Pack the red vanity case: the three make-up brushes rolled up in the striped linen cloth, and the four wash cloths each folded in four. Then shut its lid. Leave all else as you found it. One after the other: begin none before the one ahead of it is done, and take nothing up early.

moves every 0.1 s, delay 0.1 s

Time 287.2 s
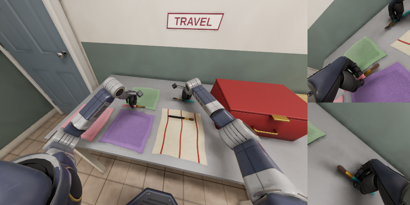C543 R562633398501600503523497597009t516534624i522558625m505558625r488555622l472555609e580588295 L472617365500600500479500402009t515467624i521442626m505442625r488445622l472445609e412604297 E512543

hold
R501490498
R500481496
R497477488
R494479478499499500500e517499493
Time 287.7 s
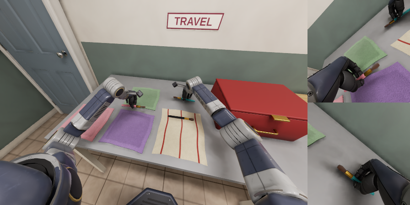C543 R562630398501600503523497597009t516534624i522559625m505558625r488555622l472554609e581587295 L472617365500600500479500402009t515467624i521442626m505442625r488445622l472445609e412604297 E512543

R490484465
R487487456499499500500
R486492454499498500500
R487496455
R487501456498499500500e513514485
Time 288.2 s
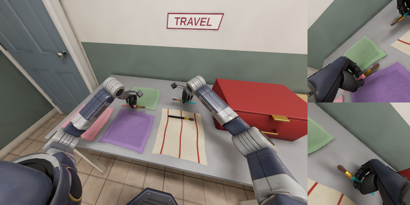C543 R555621377501600503521497598009t516534624i522559625m505558625r488555622l472554609e594595286 L472617365500600500479500402009t515467624i521442626m505442625r488445622l472445609e412604297 E512543

R487503456498499500500e511512486
R487506457498499500500e509514486
R488509459e506515486
R489512464499498500500e504516485
R491514470499498501500e503515486
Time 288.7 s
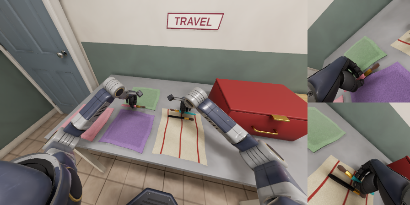C543 R548624354501600501519499598009t516534624i522559625m505558625r488555622l472554609e599603278 L472617365500600500479500402009t515467624i521442626m505442625r488445622l472445609e412604297 E512543

R494517479
R497517487 Lt500482494r500502499
R499510494
Rt499517494i499490497
hold
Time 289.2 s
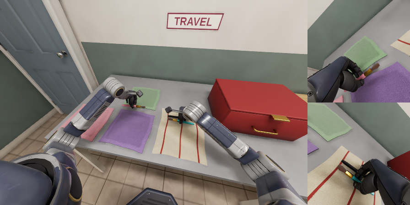C543 R546632346500600500518500598009t516534624i522559625m505558625r488555622l472554609e599608273 L472617365500600500479500402009t515467624i521442626m505442625r488445622l472445609e412604297 E512543

hold
R500499499
R500499499500499500500
R500500499500498500500
R500501499500496500500
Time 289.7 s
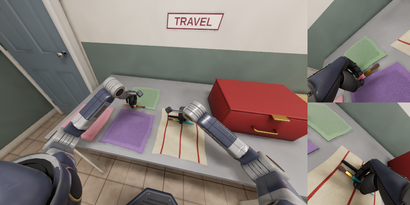C543 R546632346500600500517500599009t516534624i522559626m505558625r488555622l472554609e599608273 L472617365500600500479500402009t515467624i521442626m505442625r488445622l472445609e412604297 E512543

R499502498500495500500
R499502498500496500500
hold
hold
hold
Rt499509497i499495498m500498499r500498499
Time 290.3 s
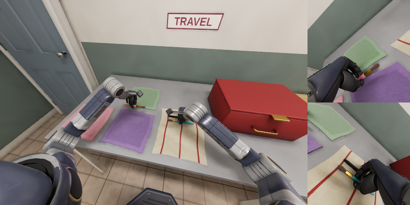C543 R545633346500600500511500599009t516534624i522559626m505558625r488555622l472554609e600608272 L472617365500600500479500402009t515467624i521442626m505442625r488445622l472445609e412604297 E512543

Rt499500500i500499500m500499500r500499500
Rt500498500i500502500m500502500r500502500l500502500
Rt500498500i500503500m500503500r500503500l500503500
Rt500497500i500504500m500505500r500505500l500505500
Rt500496500i500505500m500506500r500509500l500508500
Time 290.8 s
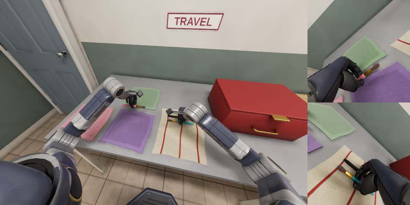C543 R545633346500600500511500599014t515531625i521561626m504560625r487557622l472557609e600608272 L472617365500600500479500402009t515467624i521442626m505442625r488445622l472445609e412604297 E512543

Rt500498500m500505500l501508500
Rm500504501l500507500
Rm499503501l500505500
hold
Ri500499500
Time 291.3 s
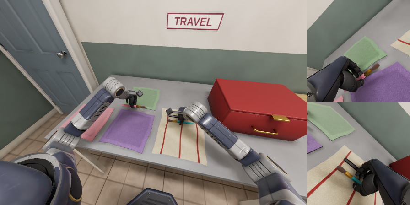C543 R545633346500600500511500599022t515529625i521565626m504566626r487565622l473567609e600608272 L472617365500600500479500402009t515467624i521442626m505442625r488445622l472445609e412604297 E512543

hold
hold
R501489498t500498500i500502500m500501500r500501500l500501500 L502499498
R502478497500499500500 L506499497
R508475493 L514499496
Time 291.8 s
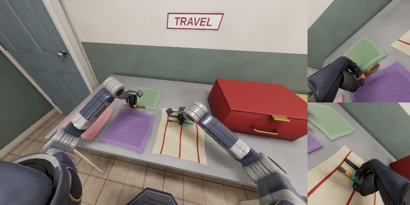C543 R546629345500600500511500599023t515528625i521565626m504567626r487566622l473568609e601607273 L472617365500600500479500402009t515467624i521442626m505442625r488445622l472445609e412604298 E512543

R516478486499498500500m500499500r500501500e513491495 L523500494
R528481479499498500500e520495483 L534500492
R536485473500498500500e523501472 L543500490
R537489472500498500500e521504467 L545501489
R534491475500498500500e517505468 L544502490
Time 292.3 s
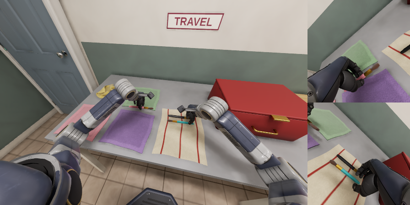C543 R559619335500600500507500600024t515527625i521567626m504566626r487567622l472568609e611605262 L489617361500600500479500402009t515467624i521442626m505442625r488445622l472445609e422602306 E512543

R530493479e513504471 L542502491
R527495482499499500500e510503475 L541503491
R524496484e508503477 L541503491
R523496484500499500500e507503477 L541504491
R522496485500498500500 L541504491
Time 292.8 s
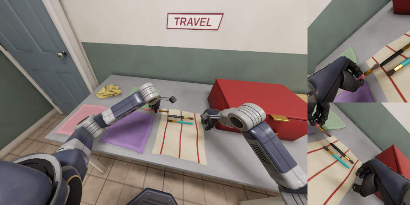C543 R574616325500600500505500600024t515527625i521567626m504566626r487567622l472568609e616608247 L513619357500600500479500402009t515467624i521442626m505442625r488445622l472445609e439600314 E512543

R521497486 L540504491t501482494i499511496
R519498487500499499500 L539505491e532493507
R518499487 L539507491e532493505
R516499488 L539509491e533496502
R515499489 L537511491e532498500
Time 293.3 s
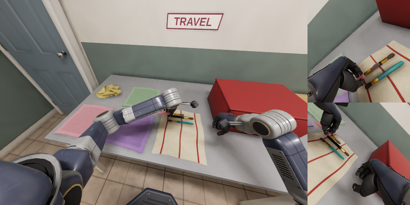C543 R586616318501600500503500600024t515527625i521567626m504566626r487567622l472568609e617610236 L536623352500600500479500402009t516467624i521442626m505442625r488445622l472445609e458597317 E512543

R511499492 L528510493
R506499495 L518507495
R501499497 L508503497
L501501499
hold
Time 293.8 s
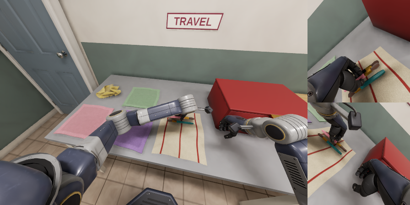C543 R590615315501600500503500600024t515527625i521567626m504566626r487567622l472568609e617610233 L547627349500600500479500402009t516467624i521442626m505442625r488445622l472445609e465597317 E512543

hold
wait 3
R498499500 L498499499
hold
hold
hold
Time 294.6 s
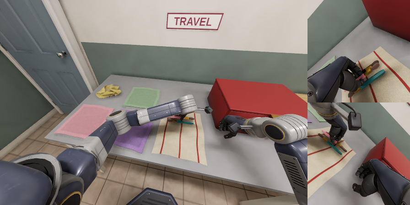C543 R590615315501600500503500600024t515527625i521567626m504566626r487567622l472568609e617610233 L547627349500600500479500402009t516467624i521442626m505442625r488445622l472445609e465597317 E512543

L499502500
L499505500500501500500
L499506501
L499505501500501500500
L499503500
hold
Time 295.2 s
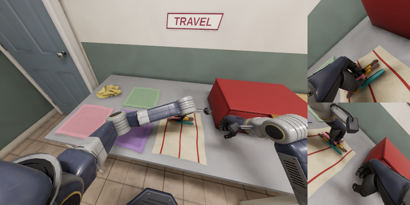C543 R590615315501600500503500600024t515527625i521567626m504566626r487567622l472568609e617610233 L547630350500600500478500403009t516466624i521442626m505442625r488445622l472445609e465598316 E512543

hold
Lt500491497i499506498m500502499r500501500
Lt501500500i500501500m500501500r500501500
Lt500502500i500499500m500498500r500498500l500498500
Lt500503500i500497500m500497500r500497500l500497500
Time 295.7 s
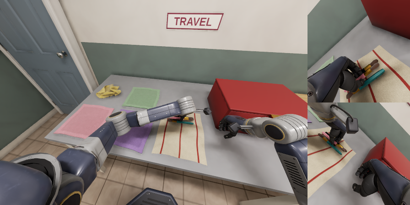C543 R590615315501600500503500600024t515527625i521567626m504566626r487567622l472568609e617610233 L547630350500600500478500403011t516468625i521441626m505442625r488445622l472445609e465598316 E512543

Lt500503500i500496500m500496500r500495500l500495500
Lt500505500i500492499m500494500r500491500l500492500
Lt499505500i500495499l500493500
Lt499505500l500492500
hold
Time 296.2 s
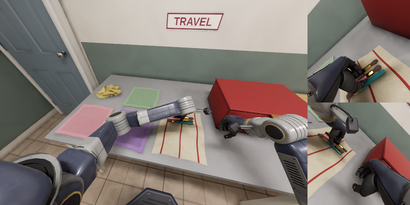C543 R590615315501600500503500600024t515527625i521567626m504566626r487567622l472568609e617610233 L547630350500600500478500403023t516473624i521434625m505435625r488435622l472437609e465598316 E512543

Li500501500
hold
Lt499499500
hold
Lt499498500
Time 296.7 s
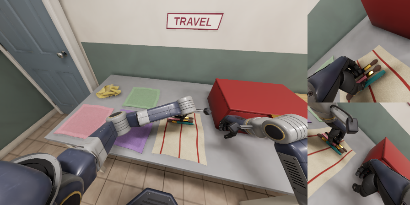C543 R590615315501600500503500600024t515527625i521567626m504566626r487567622l472568609e617610233 L547630350500600500478500403025t515475624i521435625m505435625r488434622l472432609e465598316 E512543

hold
Lt500498500
L499495500t500503500i500496500m499496500r500496500l501496500
L498487501t500504500
L494481504501501499500t500503500
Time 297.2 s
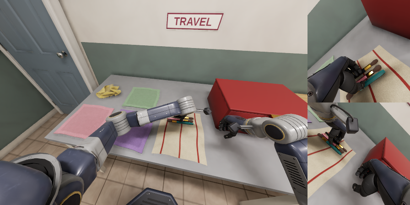C543 R590615315501600500503500600024t515527625i521567626m504566626r487567622l472568609e617610233 L547628350500600500478500403026t515474624i521433625m504433625r488433622l472431609e465597317 E512543

L488481508501502499500
L480485514500503500500e483493505
L473488520500504500500e476494504
L470492522500504500500e473498502
L470496521500505500500
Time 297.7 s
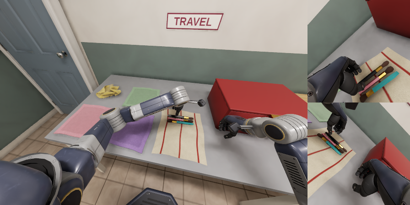C543 R590615315501600500503500600024t515527625i521567626m504566626r487567622l472568609e617611233 L537620358500600500473500404030t515476624i521431625m504431625r488431622l473429609e455595319 E512543

L471499520500505500500
L471501519500505500500
L475503516500505500500
L481503512500504500500
L488502507
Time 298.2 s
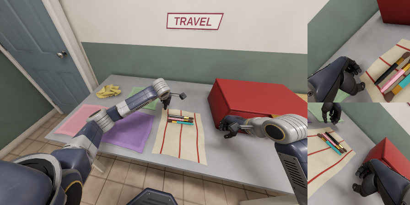C543 R590615315501600500503500600024t515527625i521567626m504566626r487567622l472568609e617610233 L523621369500600500464500407030t515476624i521431625m504431625r488431622l473429609e443596317 E512543

hold
L499500500
hold
hold
hold
R494500505500499500500t500497500i500503500m500503500r500503500l500503500 L500500499500501500500
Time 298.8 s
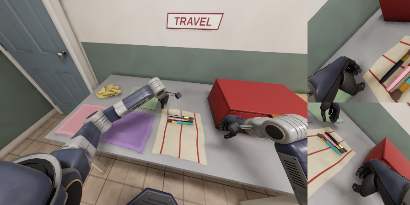C543 R590615315501600500503500600024t515527625i521567626m504566626r487567622l472568609e617610233 L521621370500600500463500407030t515476624i521431625m504431625r488431622l473429609e443597317 E512543

R487500513 L500501499
R482501520500498500500l500503500 L500503499500502499500
R480502525500498501500 L501504499500503499500
R480502527501498501500 L501504498500502500500
R483503527501498500500e498492525 L501503498500502500500
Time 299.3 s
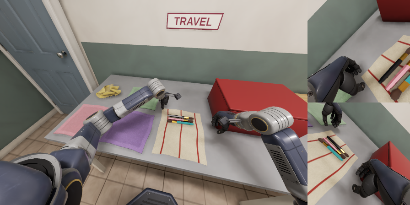C543 R582616325499600499500501600030t515524625i521570626m503569626r487570622l473571610e616608245 L522623370500600500460500409030t515476624i521431625m504431625r488431622l473429609e442598316 E512543

R487504528500498500500e498491524 L501503498500502500500
R490505530500498500500e495493523 L500503499500502500500
R492506533501498500500e493494523 L500503499
R493507534e493494523 L500503499500501500500
R495509532501499500500 L501503499500502500500
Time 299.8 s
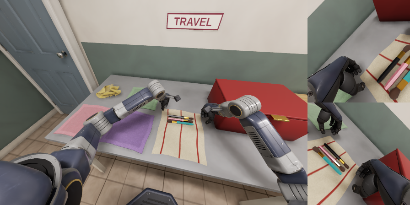C543 R576620342499600499496501600030t515524625i521570626m503569626r487570622l472572609e614604259 L522625369500600500457500410030t515476624i521431625m504431625r488431622l473429609e442599315 E512543

R497511530501498500500 L501504499
R498516525 L501507498501501500500e498501499
R498519518 L500510498
R498518511 L500509499
R499515506 L500508499
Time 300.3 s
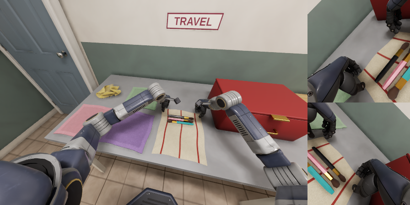C543 R575628356499600500495500600030t515524625i521570626m503569626r487570622l472572609e610604265 L523629369500600500455500411030t515476624i521431625m504431625r488431622l473429609e442600314 E512543

R500509502 L500505499
hold
hold
L499499499
hold
R500501499 L499501500
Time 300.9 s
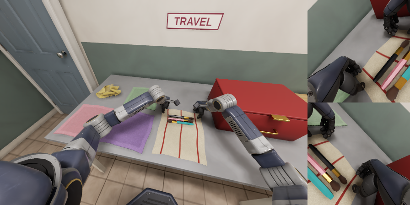C543 R575631358500600500495500600030t515524625i521570626m503569626r487570622l472572609e609605264 L523631369500600501455500411030t515476624i521431625m504431625r488431622l473429609e442601314 E512543

R500503499 L500503500499500500500
R499504499 L500504500
R499503499500500499500 L500504500
hold
R499500499
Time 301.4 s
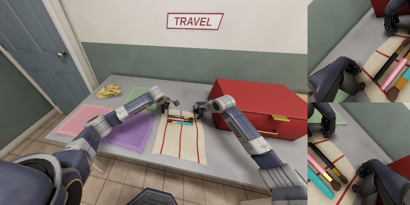C543 R575633358500600500495500600030t515524625i521570626m503569626r487570622l472572609e609606264 L523633370500600500455500411030t515476624i521431625m504431625r488431622l473429609e442602314 E512543

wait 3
R500500499 L500500499
R500501499 L500501499
R500501499
R500501499 L499502499
R500502499
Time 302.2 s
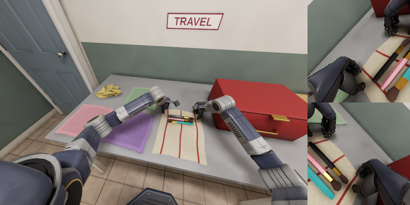C543 R575633358500600500495500600030t515524625i521570626m504569626r487570622l472572609e609607264 L523633370500600500455500411030t515476624i521431625m504431625r488431622l473429609e442602314 E512543

hold
Ri499499499m501500499 Lt501499500
hold
R500502499
hold
Rt500504500i500497501m500497501r500495500l500496500 Lt500496500i500503500m500504500r500505500l500504500
Rt500505500m500496501l500495500 Lt500495500i500504500
Ri500496500r500495500 Li500504500m500505500r500506500l500505500
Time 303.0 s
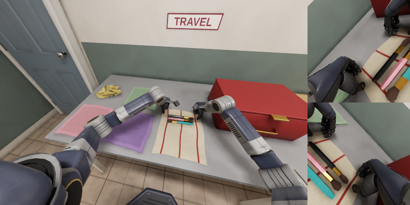C543 R575634358500600500495500600027t515525624i521568625m504568625r487568622l472570610e609607264 L523633370500600500455500411027t515474624i521432625m504433625r488433622l473430609e442602314 E512543

R499503499t500505500i500494500m500495500r500495500l500494500 Lt500495500i500504500m500505500r500506500l500505500
Rt500504500i500494500m500494500r500495500l500494500 L499503499t500496500i500504500m500505500r500506500l500505500
Rt500504500i500495500r500495500l500494500 Lt500496500i500504500m500505500r500506500l500505500
Rt500505500i500494500m500494500r500494500l500494500 L499502499t500496500i500504500m500505500r500506500l500505500
Ri500494500m499494500r500494500l500494500 Lt500495500i500505500m500505500r500506500l500505500
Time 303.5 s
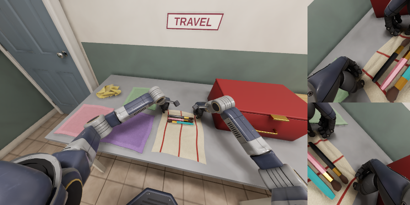C543 R575634358500600501495499600014t515532624i521561626m505560626r487560622l472561610e608607264 L523633370500600500455500411015t515469624i521438625m504440625r488442622l473438609e442602314 E512543

Rt500505500i500494500m499494500r500494500l500494500 Lt500495500i500505500m500505500r500506500l500506500
Rt500505500i500493500m500494500r500494500l500494500 Lt500495500i500505500m500505500r500506500l500506500
Rt500505500i500494500m500494500r500494500l500494500 Lt500495500i500505500m500505500r500506500l500506500
Rt500505500i500493499m500494500r500494500l500494500 L499503499t500495500i500505500m500505500r500505499l500506500
R501504498t499506500i500494498m500494499r500495500 Lt500494500i500506500m500505500l500505500
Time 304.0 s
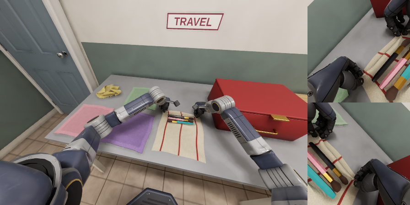C543 R575633358500600501494499600000t515538625i521552626m504552626r487551622l472552610e608607264 L524633370500600500455500411002t515462625i521444626m504447626r488451622l472447610e442602314 E512543

Rt500507499 Lt500493500i500506500m500506500
R501503499t500509497i500492498 Lt499493500i500507499
Rt502522491i498484494m501494497 L499503500t500491497i499506498m501503498
Rt504534483i497478490m501491495 Lt501477491i498514495m501507497
Rt504537480i497477489m501490494 Lt503462482i497522490m502511494
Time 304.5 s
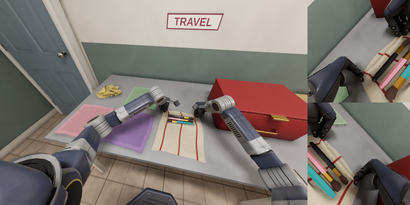C543 R575633358500600500495500600000t515539625i521551626m504548626r487547622l472549610e608607265 L524633370500600500455500411000t516461626i522448626m504451626r488453621l472451610e442602314 E512543

Lt504457479i497523489m501512494
R500503499 Li497524489
L499502500500500500500
hold
L499503499
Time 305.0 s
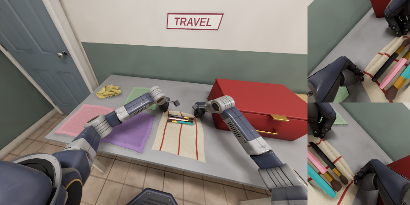C543 R575634358500600500495500600000t516541625i522551626m504548625r487547622l472549610e609607264 L524633370500600500455500411000t517459626i522446627m507452626r488453621l472451610e442602314 E512543

hold
hold
L499504499
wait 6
R500501499500500500500 L499501499500500500500
R500498498501500500500 L499499498501500500500
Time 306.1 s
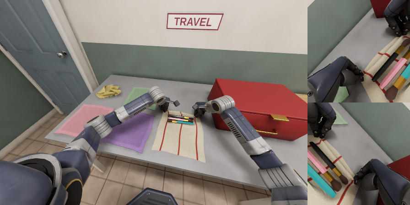C543 R575634358500600500494500600000t516541625i522551626m504548625r487547622l472549610e608607264 L523633370500600500455500411000t517459626i522446627m507452626r488453621l472451610e442602314 E512543

R500494497502500500500 L498496497502500499500
R500491496503500501500 L498492496502500499500
R499490495504500501500 L498490495503500498500
R499491495505500500500 L498491494504500498500
R499492494505500500500 L498492493505500498500
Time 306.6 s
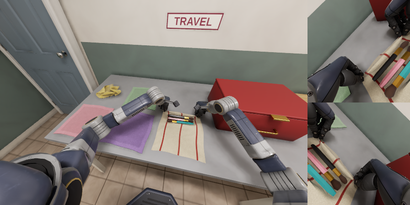C543 R575630356499600507495493600000t515541625i522551626m504548625r487547622l472549610e609608261 L523629368503600505455506411000t517459626i522446627m507452626r488453621l472451610e439603312 E512543

R498492492505500500500 L497492492505500498500
R498493491506500500500 L497493491505500498500
R498495491506500501500 L497495491505500497500
R499497491505500501500 L497497491504500497500
R498499491505500500500 L498499491504500498500
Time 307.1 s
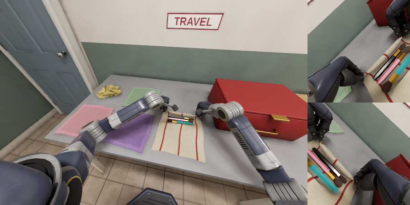C543 R574627352498599517495483598000t515541625i522551626m504548625r487547622l472549610e609613254 L522626364508599515455517412000t517459626i522446627m507452626r488453621l472451610e436607309 E512543

R498500491505500500500 L498500490504500498500
R498500490504500500500 L497500490504500498500e493506493
R498500490504500500500 L497501490504500498500
R498500490504500500500 L498501490504500498500
R498500492503500500500e498505489 L498500491503500499500
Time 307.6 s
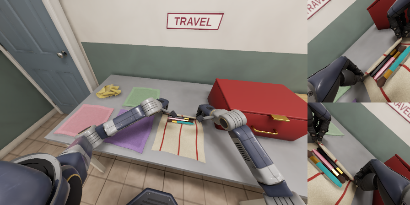C543 R573627348499597525495475597000t515541625i522551626m504548625r487547622l472549610e607619246 L521627359512597522456525414000t517459626i522446627m507452626r488453621l472451610e432612304 E512543

R498501495502500500500e500503493 L498500493502500499500
R500500497
hold
hold
L500499499
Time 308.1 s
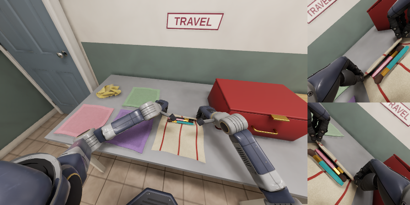C543 R573627347498596527495473596000t515541625i522551626m504548625r487547622l472549610e607619244 L521627358512596524456527414000t517459626i522446627m507452626r488453621l472451610e431613303 E512543

hold
hold
hold
hold
hold
R499500497501500500500 L499500497501500500500
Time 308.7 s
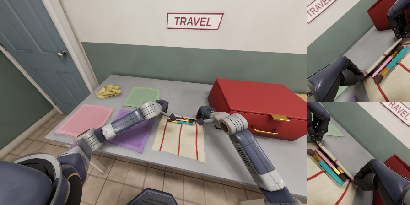C543 R573627347498596527495473596000t515541625i522551626m504548625r487547622l472549610e607619245 L521627358512596524456527414000t517459626i522446627m507452626r488453621l472451610e431613303 E512543

R498500494 L498500494
R497500492502500500500 L498500492501500499500
R497500490502500500500 L498500490502500499500
R498500490502500500500 L498500489502500499500
R498500490502500500500 L498501490502499499500
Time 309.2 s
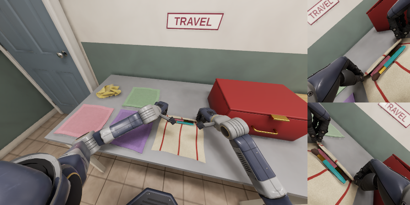C543 R572627343498595530495470595000t515541625i522551626m504548625r487547622l472549610e604623240 L520627354514595526457530415000t517459626i522446627m507452626r488453621l472451610e430616300 E512543

R497501491 L498502491
R498502491 L498502491
R498503491 L497503491
R498503491 L498503491
R498503493 L498502493e497500497
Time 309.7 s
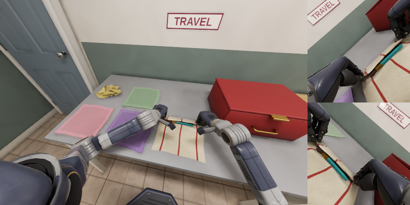C543 R571629338498595531495469595000t515541625i522551626m504548625r487547622l472549610e601626235 L519629349514595528457531415000t517459626i522446627m507452626r488453621l472451610e429619296 E512543

R498502495 L499502495
L499501497
R500500499
hold
hold
